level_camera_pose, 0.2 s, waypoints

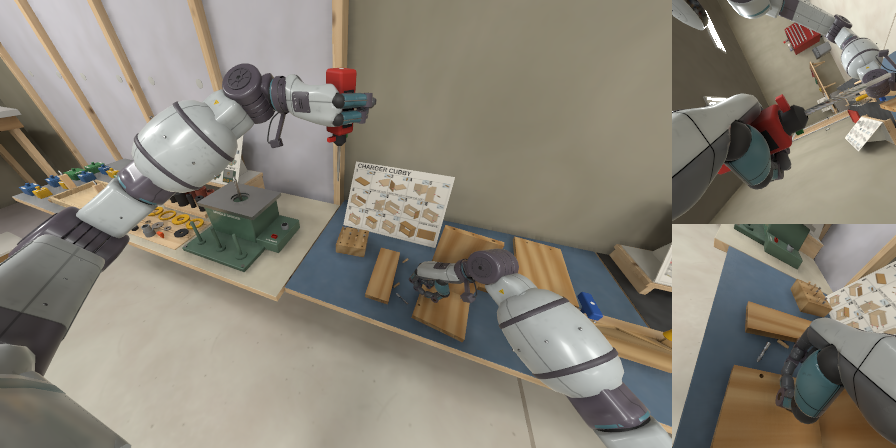R 293 643 440, 2 100 -1, -65 2 76, 0, tips 24 49 132, 28 66 133, 9 54 85. L 74 95 506, 92 4 39, -39 11 91, 0, tips 13 -55 141, 27 -38 131, 8 -43 97. Base. Head 22 38. Camera 1445, 0 62 79, 100 0 0
R573661360502600499435502576000t500500500i500500500m500500500 L519524376592504539461511591000t500500500i500500500m500500500 B500500500 E500500

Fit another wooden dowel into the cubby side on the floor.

R573661360502600499435502576006t500490502i498511503m500501503 L519524376592505539460511591000t505479491i499504497m501504496
